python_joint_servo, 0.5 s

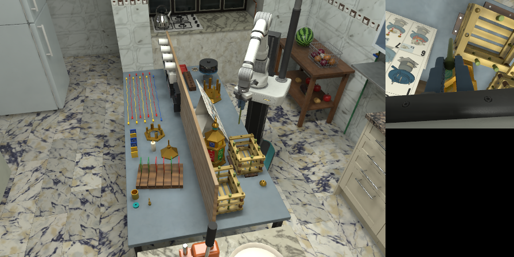R joints -4 20 106 0 55 33, 551 33 322, -1 -1 -100, 48 88 -1, 13. Torso joints 600. Base. Camera 1992 410 1369, -69 -34 -64, -44 90 0
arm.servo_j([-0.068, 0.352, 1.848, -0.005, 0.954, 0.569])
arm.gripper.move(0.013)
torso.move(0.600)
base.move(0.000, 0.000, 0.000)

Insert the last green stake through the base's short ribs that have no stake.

arm.servo_j([-0.128, 0.487, 1.780, 0.001, 0.875, 0.530])
arm.gripper.move(0.008)
